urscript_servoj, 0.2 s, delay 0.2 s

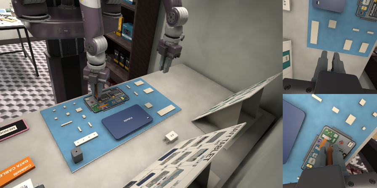R joints -20 36 37 97 0 10 69, 388 -67 98, 0 0 -100, -76 -65 0, 16. L joints 0 29 34 74 -1 42 -90, 514 201 217, 0 0 -100, -100 1 0, 14. Torso joints 868. Base. Camera 932 -361 578, -55 58 -60, 64 75 14
servoj([-0.3459, 0.6262, 0.6454, 1.6912, 0.0030, 0.1677, 1.2085]) # right
rq_move(211) # right
servoj([0.0057, 0.5060, 0.5975, 1.2943, -0.0139, 0.7343, -1.5766]) # left
rq_move(217) # left
set_torso([0.868])
set_base([0.000, 0.000, 0.0000])

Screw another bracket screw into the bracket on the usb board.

servoj([-0.3503, 0.6293, 0.6396, 1.6915, -0.0017, 0.1687, 0.2577]) # right
rq_move(231) # right
